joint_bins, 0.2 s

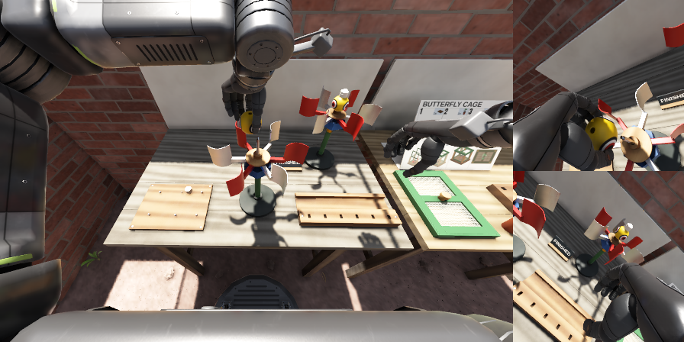R joints 106 91 -81 132 86 -78 34, 343 -338 321, -1 0 -100, 99 16 -1, 46, tips 15 16 124, 20 77 125, 4 77 125, -13 78 122, -28 80 109. L joints 118 16 -91 103 82 -100 103, 429 11 375, -1 1 -100, -94 -33 0, 49, tips 15 -16 124, 21 -80 126, 4 -79 125, -12 -74 122, -27 -77 109. Torso joints 378. Base. Head 0 50. Camera 69 -3 616, 64 0 -77, 0 -100 0

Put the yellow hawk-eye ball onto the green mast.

128 128 128 129 127 128 129 121 128 128 128 128 128 128 128 128 128 128 128 128 128 128 128 125 124 126 127 126 129 132 91 128 128 128 128 128 128 128 128 128 128 128 128 128 128 128 129 128 128 128 128 128
